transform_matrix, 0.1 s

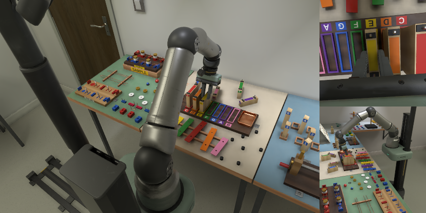R 584 80 91, -28 1 -96, 2 100 0, 19. Base. Camera -235 -284 810, 59 48 -65, 55 -83 -12
matrix: -0.961 0.016 -0.277 0.584 0.014 1.000 0.008 0.080 0.277 0.004 -0.961 0.091; gripper: 0.019
base: 0.000 0.000 0.000

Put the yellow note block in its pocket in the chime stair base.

matrix: -0.961 0.015 -0.276 0.584 0.014 1.000 0.007 0.080 0.276 0.003 -0.961 0.090; gripper: 0.029
